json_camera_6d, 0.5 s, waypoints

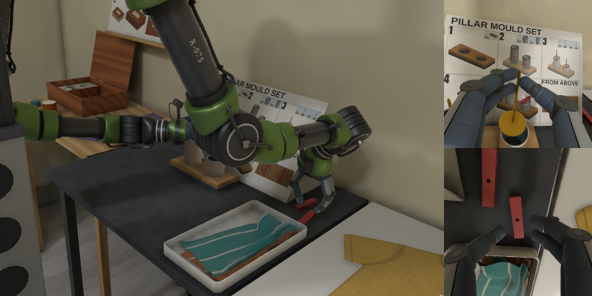R 225 141 1096, -4 93 38, 81 25 -53, 32, tips 0 -25 145, 12 24 147, -12 24 147. L -27 -72 1226, 78 -20 59, 62 30 -72, 1, tips 0 10 145, 12 -8 147, -12 -9 147. Base. Camera 1394, 5 -92 -39
{"right": {"position": [0.225, 0.141, 1.096], "rotation": [0.586, -0.282, 0.760, 0.809, 0.251, -0.531], "gripper": 0.032, "thumb": [0.000, -0.025, 0.145], "index": [0.012, 0.024, 0.147], "middle": [-0.012, 0.024, 0.147]}, "left": {"position": [-0.027, -0.072, 1.226], "rotation": [0.033, -0.931, -0.362, 0.622, 0.303, -0.722], "gripper": 0.001, "thumb": [0.000, 0.010, 0.145], "index": [0.012, -0.008, 0.147], "middle": [-0.012, -0.009, 0.147]}, "base": [0.000, 0.000, 0.000]}

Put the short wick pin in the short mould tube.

{"right": {"position": [0.225, 0.141, 1.096], "rotation": [0.586, -0.282, 0.760, 0.809, 0.251, -0.531], "gripper": 0.032, "thumb": [0.000, -0.025, 0.145], "index": [0.012, 0.024, 0.147], "middle": [-0.012, 0.024, 0.147]}, "left": {"position": [-0.019, -0.059, 1.228], "rotation": [0.034, -0.931, -0.364, 0.601, 0.310, -0.737], "gripper": 0.000, "thumb": [0.000, 0.008, 0.145], "index": [0.012, -0.006, 0.146], "middle": [-0.012, -0.007, 0.146]}, "base": [0.000, 0.000, 0.000]}
